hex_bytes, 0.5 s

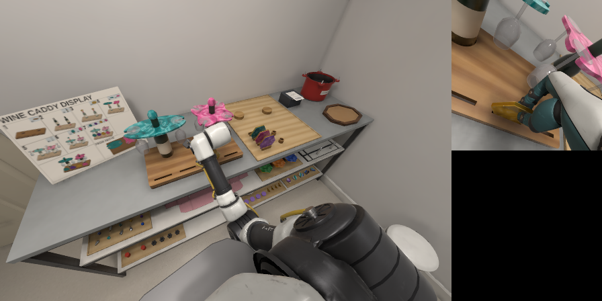R -58 531 478, 2 100 4, -32 -3 95, 4, tips 15 35 125, 24 52 126, 6 56 125, -10 43 56, -22 41 51. Base. Head -35 45. Camera 622, 2 74 68, 100 -3 0

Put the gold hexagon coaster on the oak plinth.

800800800800800800BFC7FA7748088038C97F580185C8047FD7EB84A7FE7F3837800800800800800
